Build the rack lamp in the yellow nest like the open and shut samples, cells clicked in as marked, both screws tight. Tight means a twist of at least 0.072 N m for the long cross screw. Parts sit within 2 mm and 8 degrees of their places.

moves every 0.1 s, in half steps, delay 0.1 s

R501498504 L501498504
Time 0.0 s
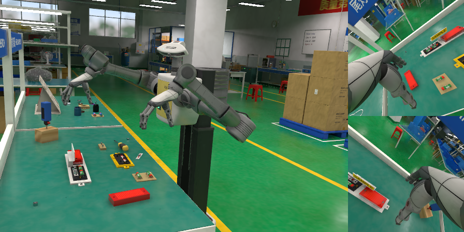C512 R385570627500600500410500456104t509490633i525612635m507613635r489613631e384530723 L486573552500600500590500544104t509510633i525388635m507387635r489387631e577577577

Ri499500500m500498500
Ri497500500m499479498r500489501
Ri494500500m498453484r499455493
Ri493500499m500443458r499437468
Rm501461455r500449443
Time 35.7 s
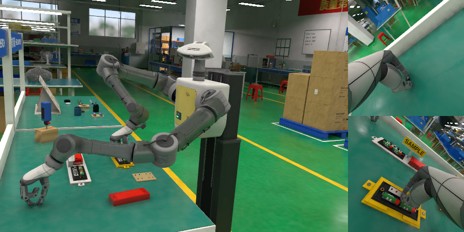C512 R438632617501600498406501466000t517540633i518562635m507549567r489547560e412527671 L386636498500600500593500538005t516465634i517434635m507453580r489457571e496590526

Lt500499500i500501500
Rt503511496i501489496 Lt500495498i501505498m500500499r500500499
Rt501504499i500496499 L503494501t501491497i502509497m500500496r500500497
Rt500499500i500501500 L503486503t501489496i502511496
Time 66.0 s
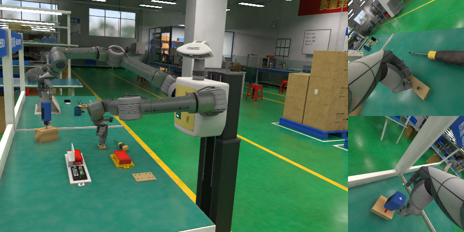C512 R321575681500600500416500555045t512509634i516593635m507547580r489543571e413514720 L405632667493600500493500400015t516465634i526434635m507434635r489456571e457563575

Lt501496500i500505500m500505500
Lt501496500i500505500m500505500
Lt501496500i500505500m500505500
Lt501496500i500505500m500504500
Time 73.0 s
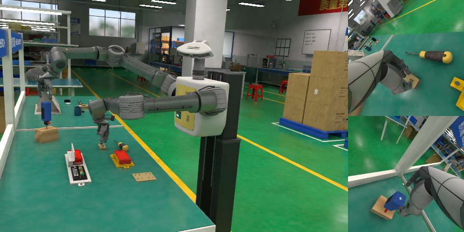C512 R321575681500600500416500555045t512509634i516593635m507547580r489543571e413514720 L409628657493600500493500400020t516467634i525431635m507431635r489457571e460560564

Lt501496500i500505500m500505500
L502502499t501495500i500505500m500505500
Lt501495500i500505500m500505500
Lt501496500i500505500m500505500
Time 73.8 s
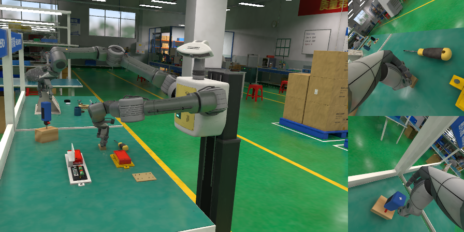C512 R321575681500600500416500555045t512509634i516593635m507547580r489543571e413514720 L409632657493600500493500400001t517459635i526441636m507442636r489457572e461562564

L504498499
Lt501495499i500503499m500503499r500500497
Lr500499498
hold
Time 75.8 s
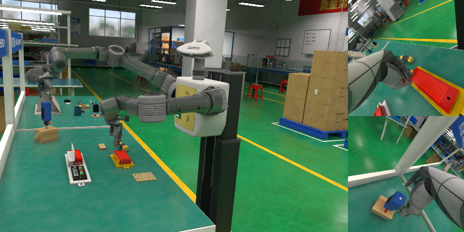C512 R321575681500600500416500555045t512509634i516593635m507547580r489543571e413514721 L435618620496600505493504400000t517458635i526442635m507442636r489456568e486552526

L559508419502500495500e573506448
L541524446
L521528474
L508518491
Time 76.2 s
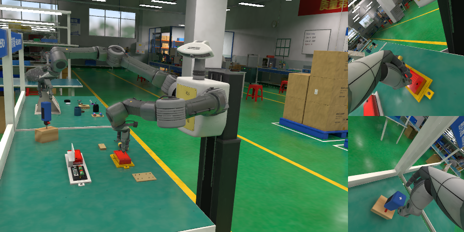C512 R322575681500600500416500555045t512509634i516593635m507547580r489543571e413514721 L447620604498600506494506400000t517458635i526442635m507442636r489456568e502553514

hold
hold
hold
L504506499
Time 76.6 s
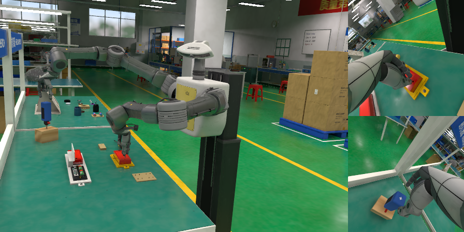C512 R321575681500600500416500555045t512509634i516593635m507547580r489543571e413514721 L447622603499600506494506400000t517458635i526442635m507442636r489456568e503554514

L504512499498500501500
L504514499
L504512499
L502512499
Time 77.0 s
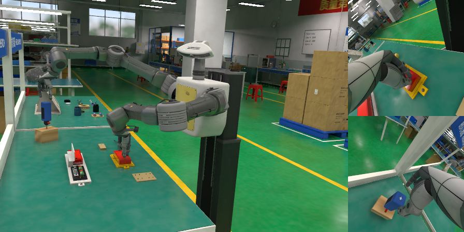C512 R321575681500600500416500555045t512509634i516593635m507547580r489543571e413514720 L448625602499600505494505400000t517458635i526442635m507442636r489456568e502555514

L502514499
hold
hold
hold
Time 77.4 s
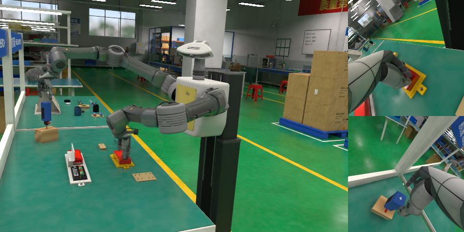C512 R321575681500600500416500555045t512509634i516593635m507547580r489543571e413514720 L448627602499600505494505400000t517458635i526442635m507442636r489456568e502557514

hold
Rt500498501i501503501m500499505r500500501
Rt499492501i503509501m499501521r500498514
Rt498486500i506515500m498523544r499511542
Rt498484499i507514499m499558547r498542556
Ri505509499m501560529r499569540
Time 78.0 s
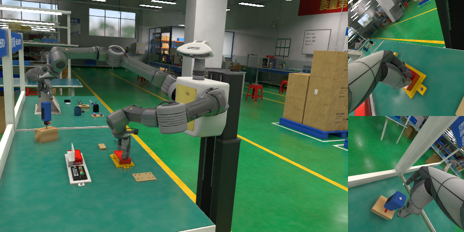C512 R321575681500600500416500555060t510501635i519603636m506551606r489542591e413514721 L448627602499600505494505400000t517458635i526442635m507442636r489456568e502557514

Ri503504499r501549517
Rm501515500r501523500
Rr501511498
R502500499t501504501i500501500m500498500r500504498
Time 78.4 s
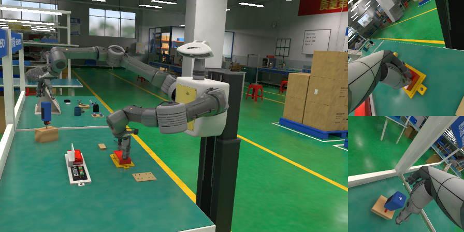C512 R321575681500600500416500555104t509490633i525610636m506611636r488605633e413514721 L448627602499600505494505400000t517458635i526442635m507442636r489456568e502557514

R504520499t501507501i500499500m500493500r500497499 L503500501
R504542499500502500500t502510501i500495500m500490500r500491500
R502560499t502510500i500491500m500490500r500490500
R502566499t502509500i500491500m500490500r500490500
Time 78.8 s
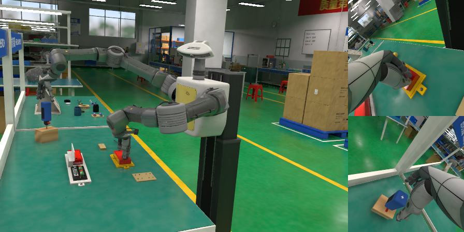C512 R322579681500600500417500555092t510498634i525607636m506605636r489605631e413516720 L448627603499600505494505400000t517458635i526442635m507442636r489456568e502557514

R504564501t502509500i500491500m500489500r500489500
R504556501t502509500i500491500m500489500r500489500 L504498499
R504542501t501508500i500492499m500495500r500495500
R504530499t500503500i500499500m500495500r500495500
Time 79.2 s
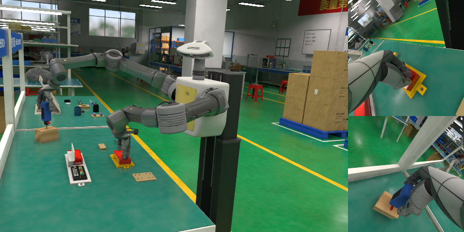C512 R321593681500600500417500555066t512510634i525594636m506591636r489591631e410521720 L448627602499600505494505400000t517458635i526442635m507442636r489456568e502557514

R504514499t500503500i500498500m500495500r500495500
R502506499t500503500i500496500m500495500r500495500
Rt501503500i500497500m500494500r500495500
Rt501504500i500496500m500494500r500495500
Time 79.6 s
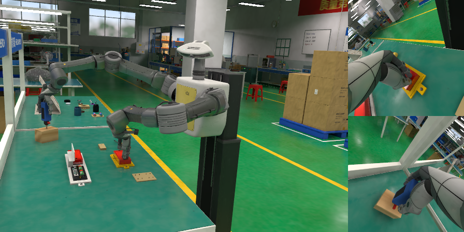C512 R321597681500600500417500555056t513515634i525589636m506585636r489584631e410523720 L448627602499600505494505400000t517458635i526442635m507442636r489456568e502557514

R504496501t501504500i500495500m500494500r500495500
Rt501504500m500494500r500495500
Rt501504500i500495500m500494500r500495500
Rt501504500i500494500m500499500r500495500
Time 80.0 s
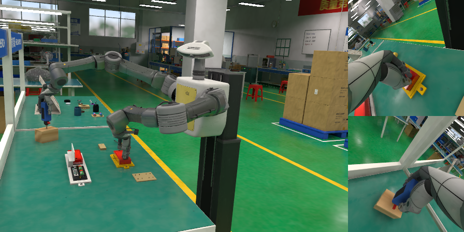C512 R321597681500600500417500555045t513519634i525584636m506578636r489578631e410523720 L448627602499600505494505400000t517458635i526442635m507442636r489456568e502557514

Rt500499500i500494500r500495500
Rt500499500i500494500r500495500
Ri500494500m500500499r500495500
Ri500493500r500501500
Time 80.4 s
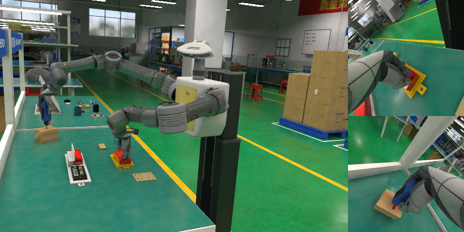C512 R321597681500600500417500555041t513519634i525577636m506577636r489572631e410523720 L448627602499600505494505400000t517458635i526442635m507442636r489456568e502557514

Rt501514498i500493498m500495499r500498499
Rt503528494i499488496m500492498r500497499
Rt503528493i498487496
Rt502527493i498485496m500493498
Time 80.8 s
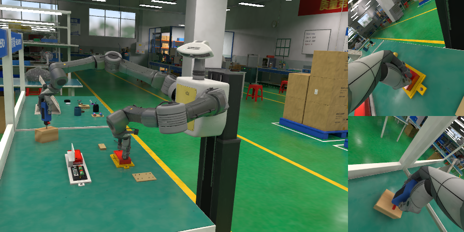C512 R321597681500600500417500555037t514521634i525574636m506575635r489571631e410523720 L448627602499600505494505400000t517458635i526442635m507442636r489456568e502557514

Rt502528492i498484495m500492497r500496499
Rt502528492
R503492501t502528492 Lt500498499i499501500m500501499
R503486501t502528493 Lt499504500i500495501m500494500r500500501
R504468501t502530491i499483495m500491497 Lt498511500i501488501m500487500r500501503
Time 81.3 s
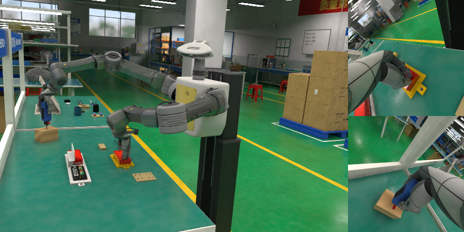C512 R321597681500600500417500555036t514522634i524575635m506575635r488571631e410523720 L448627602499600505494505400000t517458635i526442636m507442636r489456568e502557514

R504448499t503534489i499481494m500490497r500496499 Lt498513500i499491499m500486500r500501503
R504424499t503537487i498479493m500489496r500495499 L504490501i499491499
R504408499t504539486i497478492 L504478501
R504408501t503538486m499488496 L499470490i500496500
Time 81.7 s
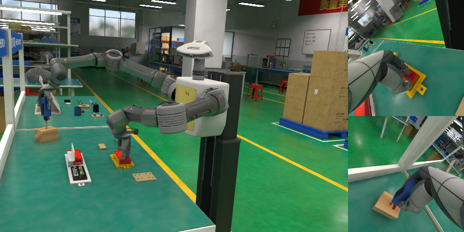C512 R321588681500600500417500555036t514523634i525574635m507575635r488571631e411519721 L448627602499600505494505400025t515470635i525431635m507428635r489457571e502557514

R504418499t503538487r501494498 L493470473
R504438499t503538487 L482474447497500499500
R503458497t503538487 L472480423e514486493
R516476492t503538486i498478493e505484490 L466484406496500499500e516488492
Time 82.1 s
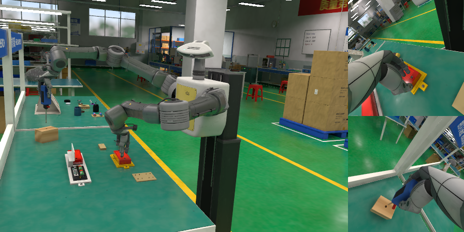C512 R322573682500600500417500555036t514523634i524575635m506575635r489570631e413514721 L446621597499600505494504400028t515472635i525427635m507427635r489457571e505554513

R542490481502502499500t503538486e508480499 L463484398496500499500e513492494
R572498471t503538487e512476511 L466484400496500499500
R596506461500504500500t503538487e515476514 L468486405496500499500
R609508454t503538487 L472486419496500499500
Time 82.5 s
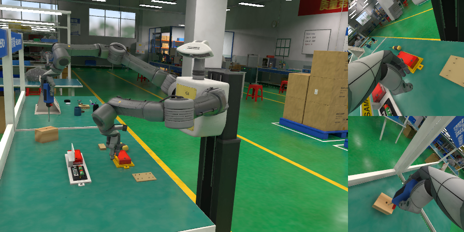C512 R329571678500600500417500556036t514523634i524575635m506575635r489570631e416509722 L438618577500600503494503400028t515472635i525427635m507427635r489457571e509551511

R614508450500504500500t503538487 L479488438496500499500
R614510450499506498500t503538487 L487494462
R614510450t503538487
R614510450501504497500t503538487 L501498497
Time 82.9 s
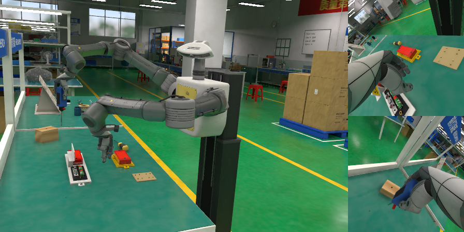C512 R351573668499600500419499559036t514523634i524575635m506575635r489570631e420504725 L433616563500600501493501400028t515472635i525427635m507427635r489457571e509551510

R615510452501504497500t503538487e505480471 L503498501
R614508450499504498500t503538487e505478465
R614508450499504496500t503538487e501482460
R614510450499504496500t503538487e500484451
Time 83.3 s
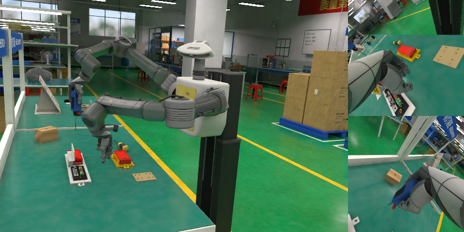C512 R374576658499600500421499561036t514523634i524575635m506575635r489570631e422499722 L433616563500600500493500400028t515472635i525427635m507427635r489457571e509551511

R614510450499504498500t502538487
R614510450501506497500t502538487
R616510450t502538487
R614512450499504498500t502538487
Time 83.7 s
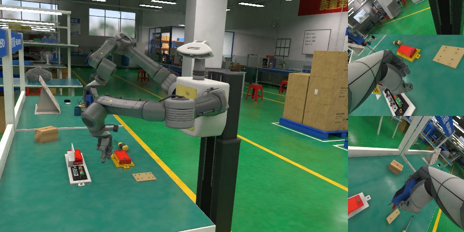C512 R397578648499600500423500563036t514523634i524575635m506575635r489570631e422495712 L433616563500600500493500400028t515472635i525427635m507427635r489457571e508551511

R615510452499504498500t502538487e506488420
R613510453499504498500t502538487e511488414
R609510454499504498500t502538487e514492411
R595510461t502538487e514496423
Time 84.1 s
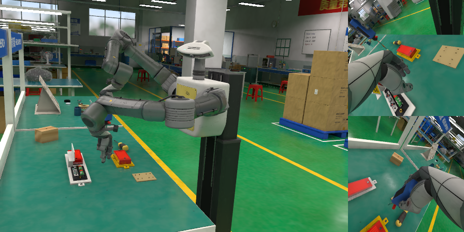C512 R419581638499600500425500566036t514523634i524575635m506575635r489570631e424492696 L433616563500600500493500400028t515472635i525427635m507427635r489457571e508551511

R574506470499502496500t502538487e513500439
R549506481499502496500t502538487e507504459
R521506493t502538487
R504506501t502538487
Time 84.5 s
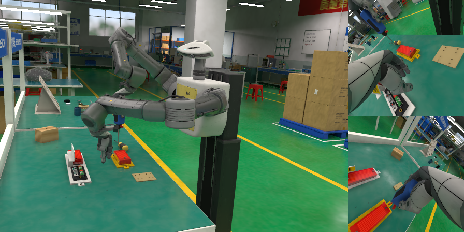C512 R435583631500600499426500567036t514523634i524575635m506575635r489570631e427491682 L433616563500600500493500400028t515472635i525427635m507427635r489457571e508551511

Rt502538487
Rt502538487
Rt502538487
Rt502538487
Rt502538487
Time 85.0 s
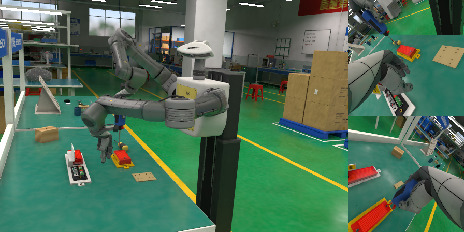C512 R435584631501600499426501567036t514523634i524575635m506575635r489570631e427491682 L433616563500600500493500400028t515472635i525427635m507427635r489457571e508551511

R501498504t501538487
R500498506t501538487 L499498504
Rt501538487
Rt501538487
Rt501538487
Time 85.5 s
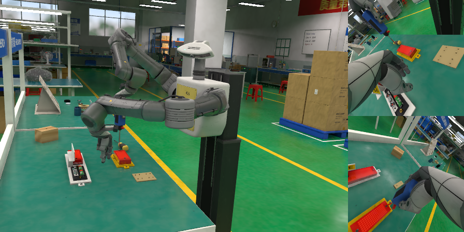C512 R435584631501600499426501567036t514523634i524575635m506575635r489570631e427492682 L433616563500600500493500400028t515472635i525427635m507427635r489457571e508551511

Rt501538487
R501500502t501538487
R503508501t501538487
R504518501t501538487
R504518501t501538487
R503514501t501538487
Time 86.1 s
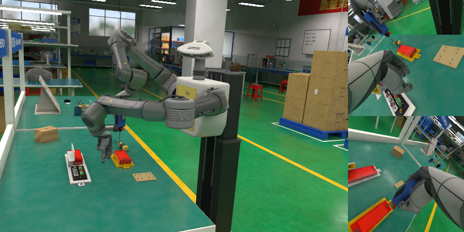C512 R435587631501600499426501567036t514523634i524575635m506575635r489570631e426493681 L433616563500600500493500400028t515472635i525427635m507427635r489457571e508551511

R503510503t501538487
R503506503t501538487
R501502502t501538487
R501498502t501538487
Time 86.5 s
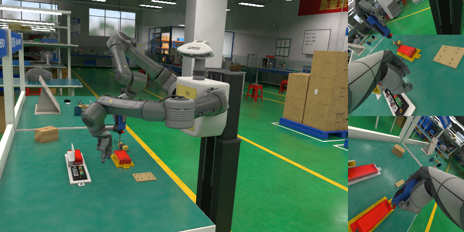C512 R436590631501600499426501567036t514523634i524575635m506575635r489570631e425494679 L433616563500600500493500400028t515472635i525427635m507427635r489457571e508551511

Rt501538487
Rt501538487
Rt500538487
R501502502t500538487
R501506502t500538487
R501510504t500538487
R501512504t500538487
R501514504t500538486
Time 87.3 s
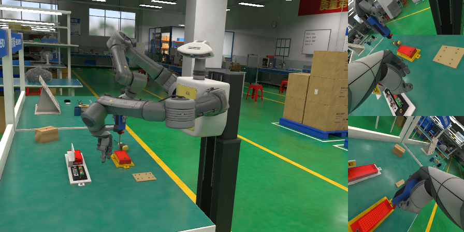C512 R436590631500600499426501567036t514523634i524574635m506575635r489570631e425495679 L433616563500600500493500400028t515472635i525427635m507427635r489457571e508551511

Rt500538486 L499498503
Rt500538486i499479493r500495499
Rt504539487i498479493m500489497r500496499
Rt504539487
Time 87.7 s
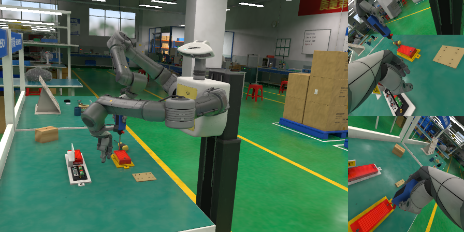C512 R436590631500600499426501567036t514522634i525574635m506574634r489570631e425495679 L433616563500600500493500400028t515472635i525427635m507427635r489457571e508551511

R501512502t504539487
Rt504539487
Rt504539487
R499514504t504539487
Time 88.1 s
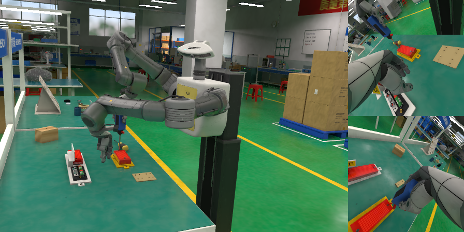C512 R436590631500600499426501567036t514522634i524574635m507574635r488570631e425495679 L433616563500600500493500400028t515472635i525427635m507427635r489457571e508551511

Rt504539487
Rt504539487
R501512504t504539487
Rt504539487
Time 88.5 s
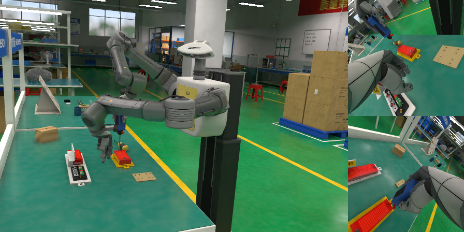C512 R436591631500600499426501567036t514522634i524574635m507575635r488570631e425495679 L433616563500600500493500400028t515472635i525427635m507427635r489457571e508551511

Rt504539487
Rt504539487
R501512504t504539487
Rt504539487
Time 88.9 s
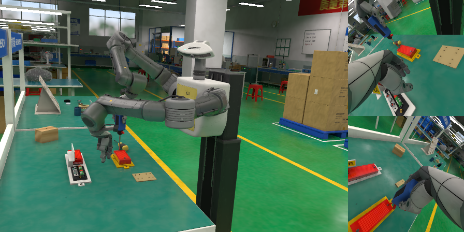C512 R436591631500600499426501567036t514522634i524574635m507575635r488570631e425495679 L433616563500600500493500400028t515472635i525427635m507427635r489457571e508551511

R501512504t504539487
Rt504539487
R501512502t504539487
Rt504539487
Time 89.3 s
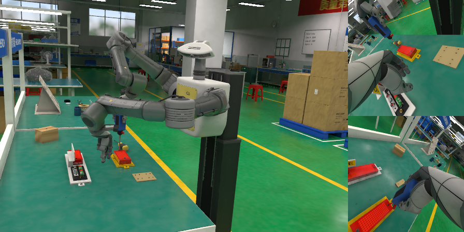C512 R436591631500600499426501567036t514522634i524574635m507575635r488570631e425495679 L433616563500600500493500400028t515472635i525427635m507427635r489457571e508551511

R501512504t504539487
R501514504t504539487
Rt504539487
Rt504539487
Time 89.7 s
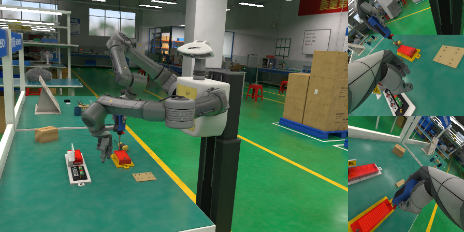C512 R436591631500600499425501567036t514522634i525574635m507575635r489570631e425495678 L433616563500600500493500400028t515472635i525427635m507427635r489457571e508551511

Rt504538487r500497499
Rt504538487
Rt504538487
R502512506t504538487
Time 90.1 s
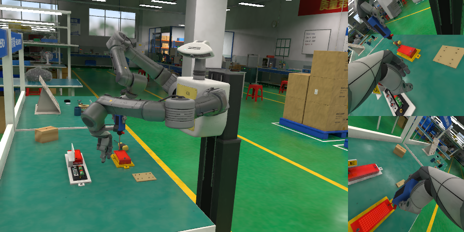C512 R436591631500600499425501566036t514523634i525574635m508576635r488567630e425495679 L433616563500600500493500400028t515472635i525427635m507427635r489457571e508551511

R501508504t504538487
R501502504502500499500t504538487
R501502504500494500500t504538487
R501502504500486500500t504539486
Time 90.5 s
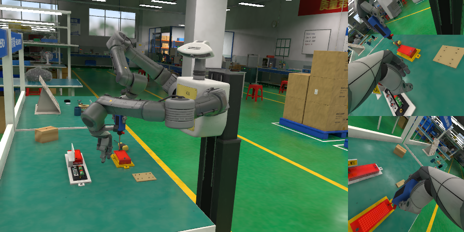C512 R436591631500600499424501565036t514523634i525574635m507575635r488567630e425495679 L432616563500600500493500400028t515472635i525427635m507427635r489457571e508551511

R501502504500482500500t504538486
R501502504500484500500t504538487i498478493r501499500
R501498504500490500500t504538487
R501492504t504538487e503494503
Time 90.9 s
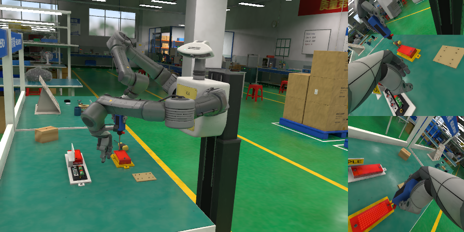C512 R436591631500600499417501556036t514523633i525575635m507576635r488567630e425495680 L432616563500600500493500400028t515472635i525427635m507427635r489457571e508551511

R501484504t504538487r500499500e506490506
R503476503t504537487
R503476503t504537487
R502480499t504537487r501501500
